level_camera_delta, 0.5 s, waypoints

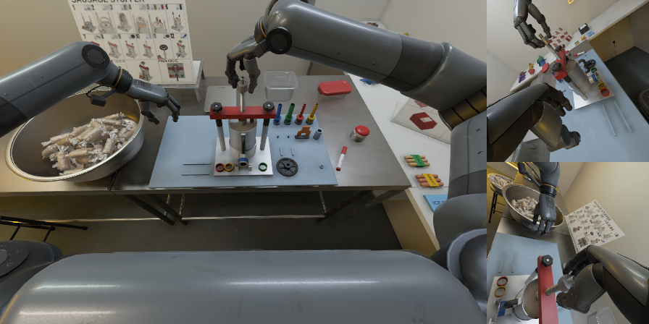R -1 310 450, 2 100 0, -80 2 60, 36, tips 16 20 123, 26 72 125, 6 73 125, -13 40 63. L -262 419 428, 0 100 0, -95 0 -32, 42, tips 17 -17 123, 26 -77 124, 6 -76 124, -13 -41 66. Base. Head 0 58. Camera 653, 0 85 52, 100 0 0

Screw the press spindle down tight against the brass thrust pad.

R498499501498375500487t501507500i499492500m500493500r500500503 L499500500500500500501t500500500i500500500m500500500r500500499 B500500500
